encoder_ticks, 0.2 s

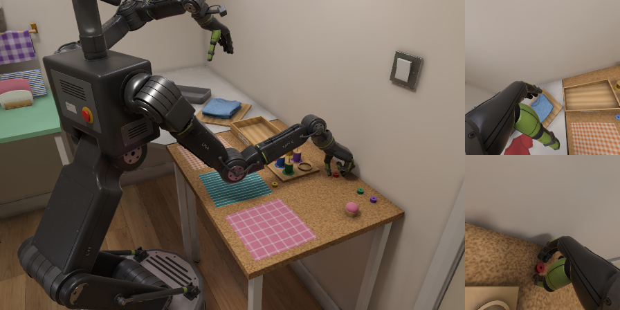R joints 30 17 27 76 -11 -74 16, 529 -542 16, 0 -1 -100, 67 -75 1, 32, tips 15 23 125, 24 70 125, 6 70 125, -10 40 66, -22 39 59. L joints 111 7 -80 89 73 -98 79, 480 -63 366, 0 0 -100, -100 0 0, 96, tips 15 12 123, 21 -106 124, 4 -106 125, -13 -107 122, -28 -104 102. Torso joints 398. Base. Camera -513 -910 731, 66 53 -52, 62 -78 -1
2393,2245,2357,2917,1927,1201,2227,32,15,23,125,24,70,125,6,70,125,-10,40,66,-22,39,59,3308,2123,1143,3056,2884,935,2952,96,15,12,123,21,-106,124,4,-106,125,-13,-107,122,-28,-104,102,398,0,0,2048

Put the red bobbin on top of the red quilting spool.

2392,2245,2357,2916,1927,1202,2228,21,15,30,124,24,65,125,6,66,125,-10,40,66,-21,39,59,3308,2122,1143,3055,2884,935,2951,96,15,12,123,21,-106,124,4,-106,125,-13,-107,122,-28,-104,102,398,0,0,2048
